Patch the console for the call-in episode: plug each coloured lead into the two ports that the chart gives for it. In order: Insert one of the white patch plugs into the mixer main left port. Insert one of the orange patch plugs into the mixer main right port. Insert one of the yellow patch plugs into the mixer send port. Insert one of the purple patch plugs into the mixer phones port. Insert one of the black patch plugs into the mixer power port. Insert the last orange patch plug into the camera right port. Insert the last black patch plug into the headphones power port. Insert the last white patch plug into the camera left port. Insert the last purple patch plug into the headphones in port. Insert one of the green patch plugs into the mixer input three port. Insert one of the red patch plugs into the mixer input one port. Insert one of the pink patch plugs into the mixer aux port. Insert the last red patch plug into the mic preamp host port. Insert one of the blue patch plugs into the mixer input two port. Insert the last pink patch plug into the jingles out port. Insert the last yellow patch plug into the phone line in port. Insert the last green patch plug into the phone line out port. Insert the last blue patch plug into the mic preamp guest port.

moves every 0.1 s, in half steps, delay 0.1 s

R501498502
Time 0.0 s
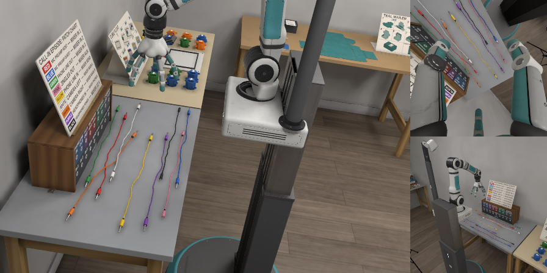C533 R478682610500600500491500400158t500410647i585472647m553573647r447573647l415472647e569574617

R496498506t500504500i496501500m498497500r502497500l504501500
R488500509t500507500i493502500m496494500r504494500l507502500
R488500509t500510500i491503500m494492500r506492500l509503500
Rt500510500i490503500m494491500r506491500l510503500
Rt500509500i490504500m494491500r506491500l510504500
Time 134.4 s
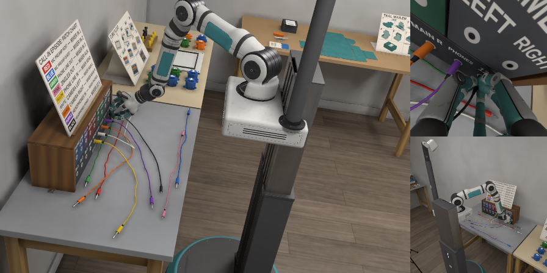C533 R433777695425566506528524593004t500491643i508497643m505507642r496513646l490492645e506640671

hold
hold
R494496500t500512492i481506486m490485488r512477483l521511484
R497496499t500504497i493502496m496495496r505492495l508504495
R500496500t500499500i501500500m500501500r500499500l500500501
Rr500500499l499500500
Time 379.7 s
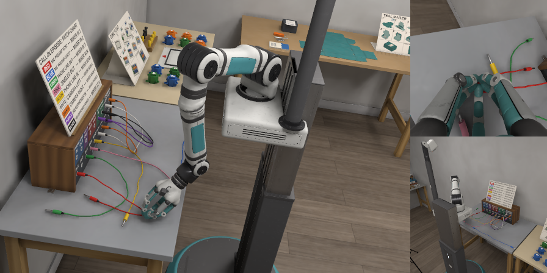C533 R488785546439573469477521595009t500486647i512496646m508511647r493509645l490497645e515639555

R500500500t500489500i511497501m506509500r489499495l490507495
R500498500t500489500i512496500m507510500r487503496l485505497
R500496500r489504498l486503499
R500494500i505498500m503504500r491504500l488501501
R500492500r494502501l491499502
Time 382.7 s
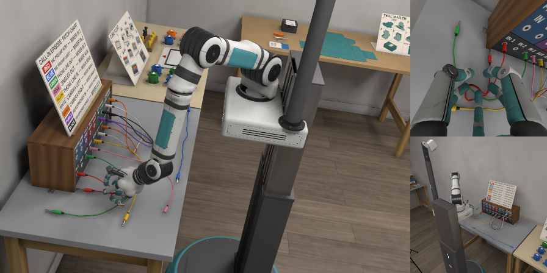C533 R455770556436571530561522576039t500472646i526491647m516522646r484522646l473491646e516628559

R502510493
R504522494
R504536499
R503538503
R505534507
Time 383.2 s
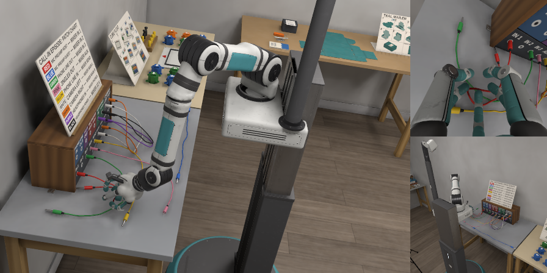C533 R455777554436571530561522576039t500472646i526491647m516522646r484522646l473491646e516633557

R504520505
hold
hold
hold
R502506495
R500514489
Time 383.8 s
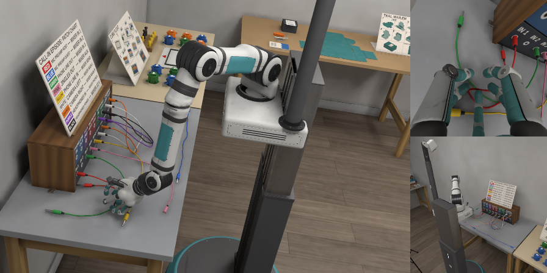C533 R455781554436571530561522576039t500472646i526491647m516522646r484522646l473491646e515638556

R498516488
R497514493
R499508498
R502502499
hold
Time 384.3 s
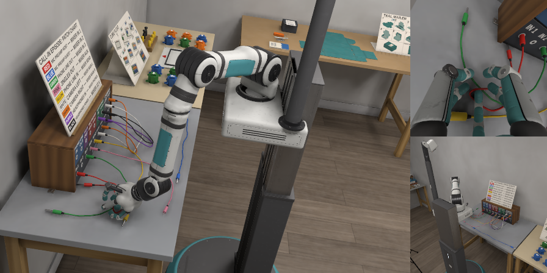C533 R455784552436571530561522576039t500472646i526491647m516522646r484522646l473491646e514642554

hold
R505504502t500501500i498501500m499499500r501499500l501501500
R507510502t500505500i495502500m497496500r503496500l504502500
R507510502t500508500i492503500m495493500r505494500l508503500
R507506502t500511500i490503500m493491500r506492500l510503500
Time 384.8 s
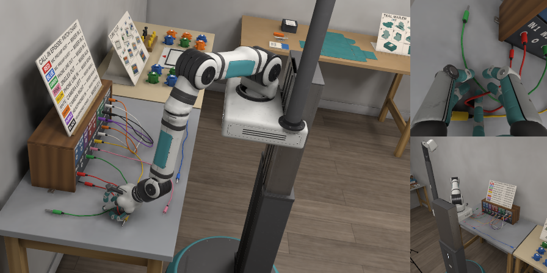C533 R455786552436571530561522576031t500476647i523493647m514519647r486519647l476493647e515644554

R507502502t500511500i489504500m493490500r507491500l511503500
R507500502t500503500i497501499m498498499r501498499l503501499
R506502500t500505497i492503496m495494496r504494496l507502496
R504502500t500502500i497501500m498498500r501498500l502501500
R504502500t500504501i497501501m498497501r502498501l503501501
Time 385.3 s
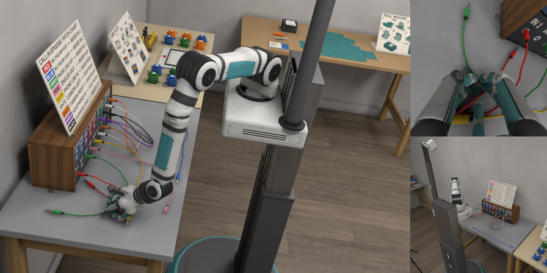C533 R457787552436571530561522576012t500486645i513496645m508511645r491512645l486495645e515644553

Rr501499502
R504498500t500501500i498500499m499499499r501500500l501500500
R504496499t500505497i492502496m495494496r505494497l506502497
R502494495t500501500i499500500m498499500r502498500l502501500
R500492489500502500500t500501500m499499500r502498500
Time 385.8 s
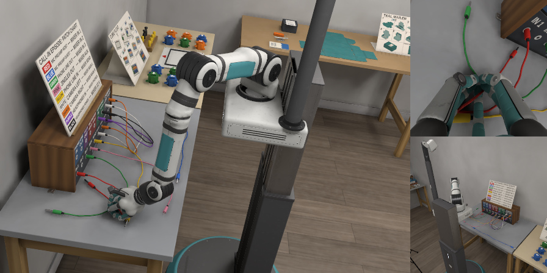C533 R457787551436571530561522576007t500489646i510497646m507509646r493509646l489496646e515645553

R501488478500506500500r502499500
R501486468500512500500r502498499
R499486451500518500500
R497490441500522500500m498498499r502497499
R497494435500524500500
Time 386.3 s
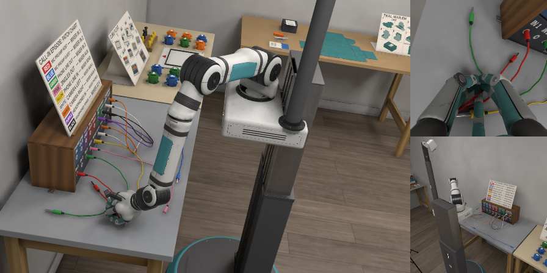C533 R456785540440571538570522568008t500488647i512496647m507510647r493510647l488496647e519647549

R499498434500522500500
R499498441500518500500r502497498
R500498453500516500500m498498498
R499498475m497498498
hold
